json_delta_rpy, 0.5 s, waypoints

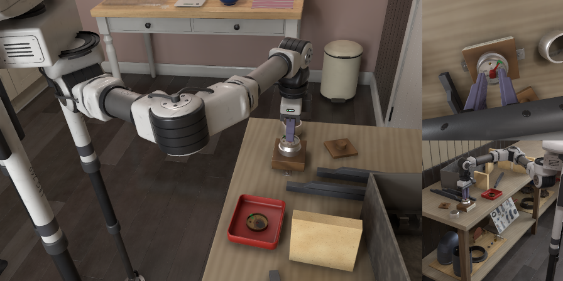R 734 39 885, 1 0 -100, 19 98 1, 20. Base. Camera 609 -795 1489, -8 80 -59, 100 5 -7

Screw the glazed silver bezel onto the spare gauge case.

{"arm": {"position": {"x": 11.7, "y": 74.6, "z": 15.7}, "rotation": {"roll": 0.0, "pitch": 0.0, "yaw": 6.2}, "grip": 0.54}, "base": {"forward": -0.1, "left": 0.0, "turn_left": 0.0}}
